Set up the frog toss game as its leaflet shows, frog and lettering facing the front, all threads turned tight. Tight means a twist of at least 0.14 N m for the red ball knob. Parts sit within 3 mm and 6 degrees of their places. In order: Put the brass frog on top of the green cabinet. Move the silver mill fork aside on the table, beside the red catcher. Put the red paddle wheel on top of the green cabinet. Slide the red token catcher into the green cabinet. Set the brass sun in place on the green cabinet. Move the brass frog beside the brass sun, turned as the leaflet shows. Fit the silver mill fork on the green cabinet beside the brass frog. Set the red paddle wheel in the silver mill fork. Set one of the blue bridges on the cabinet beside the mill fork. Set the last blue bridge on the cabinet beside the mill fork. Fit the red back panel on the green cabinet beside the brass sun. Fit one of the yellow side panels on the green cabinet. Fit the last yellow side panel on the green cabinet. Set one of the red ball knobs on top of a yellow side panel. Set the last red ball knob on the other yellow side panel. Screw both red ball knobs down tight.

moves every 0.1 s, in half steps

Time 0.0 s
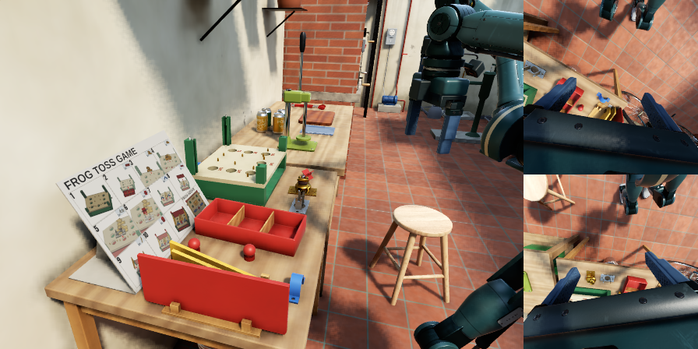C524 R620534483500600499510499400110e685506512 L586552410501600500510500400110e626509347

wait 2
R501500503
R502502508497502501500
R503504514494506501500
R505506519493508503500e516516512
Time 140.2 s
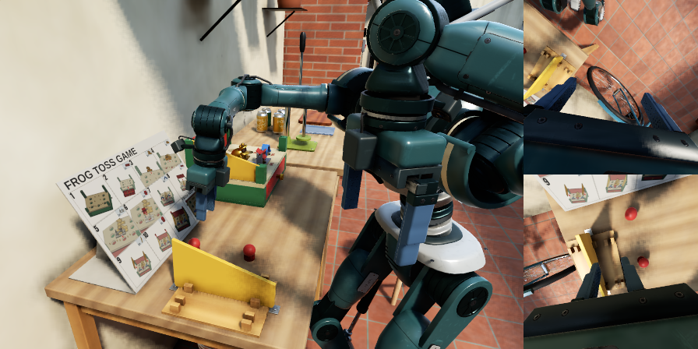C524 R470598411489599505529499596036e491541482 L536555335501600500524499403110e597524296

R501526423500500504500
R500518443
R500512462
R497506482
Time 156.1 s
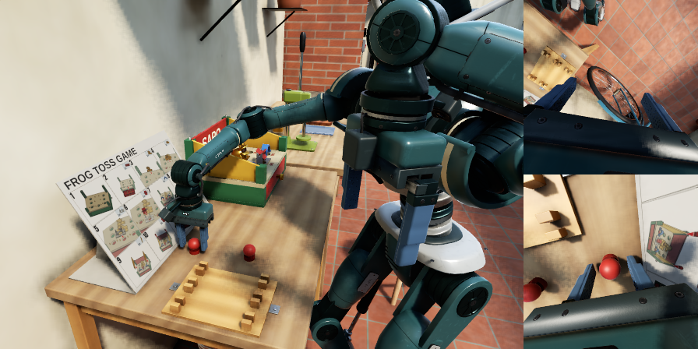C524 R457638437501600500404501528054e496565498 L536555335501600500524500403110e597524296

R500500500497500501460
R500500500497500501460
R500500500500500500460
R500500500500500500460
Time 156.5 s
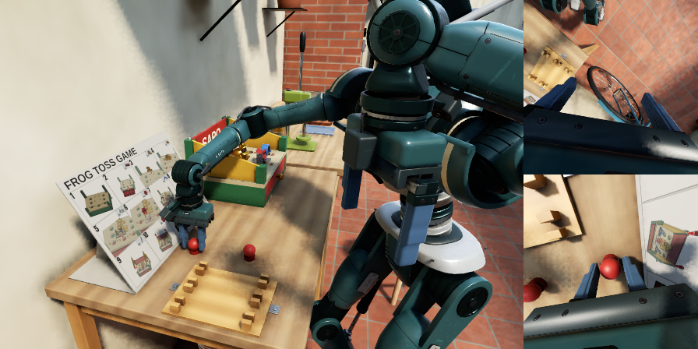C524 R457638437501600499404501528035e496565499 L536554335501600500524500403110e597524296

R500500500500500500465
hold
hold
hold
R502480504 L493510519500492500460
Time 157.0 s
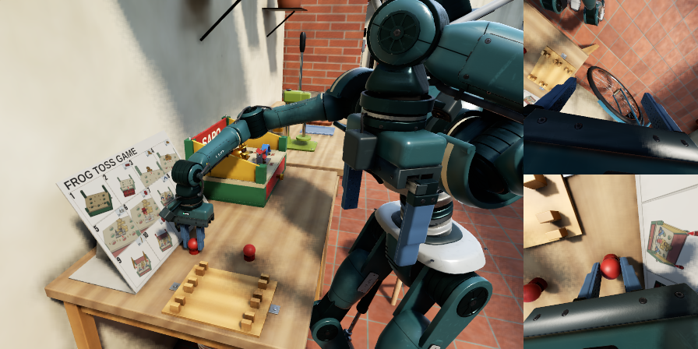C524 R457638437501600499404501528032e496565499 L536555335501600500524500403110e597524296

R507458511 L482522541500482500460
R519436530 L471536567500470500460
R533426553 L463548587500460500460e435454521
R543420571 L459558601502452501463e419446532
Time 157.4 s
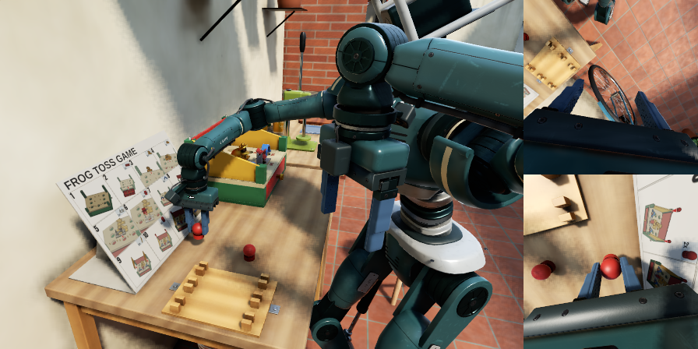C524 R461626443501600499404501528032e497560508 L531562347501600499543499410083e587517299

R550416580 L457562608502450501500e406448543
R553416582 L455566608502450501500e395456553
R554420585 L455570608502450501500e388464563
R554422587 L456574607502450501500e387474573
